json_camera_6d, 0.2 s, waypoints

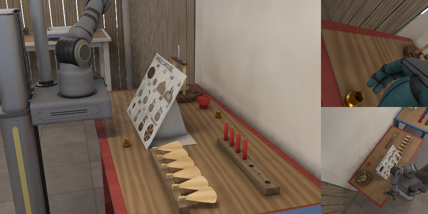R -308 -73 1812, 2 94 33, 72 -24 65, 33, tips 13 17 104, 20 62 105, 6 62 105. Base. Camera 594, -2 -94 -34
{"arm": {"position": [-0.308, -0.073, 1.812], "rotation": [-0.691, -0.225, 0.687, 0.723, -0.243, 0.647], "gripper": 0.033, "thumb": [0.013, 0.017, 0.104], "index": [0.020, 0.062, 0.105], "middle": [0.006, 0.062, 0.105]}, "base": [0.000, 0.000, 0.000]}

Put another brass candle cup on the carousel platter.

{"arm": {"position": [-0.301, -0.050, 1.829], "rotation": [-0.691, -0.225, 0.687, 0.723, -0.243, 0.647], "gripper": 0.022, "thumb": [0.013, 0.022, 0.104], "index": [0.020, 0.058, 0.105], "middle": [0.006, 0.058, 0.104]}, "base": [0.000, 0.001, 0.000]}
